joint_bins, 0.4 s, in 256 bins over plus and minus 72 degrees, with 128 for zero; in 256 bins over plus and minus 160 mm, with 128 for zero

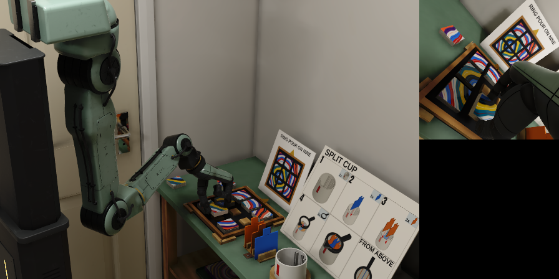R joints -21 -4 109 -26 -76 25, 524 83 851, -3 -20 -98, 99 -13 0, 28, tips 20 24 148, 20 88 150, 8 55 76, -13 51 67. Torso joints 723. Camera -564 -1308 1962, 54 71 -44, 80 -60 1

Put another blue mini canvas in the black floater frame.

128 128 127 128 129 128 29 128 128 128 128 128 128 128 128 128 128 128 128 128
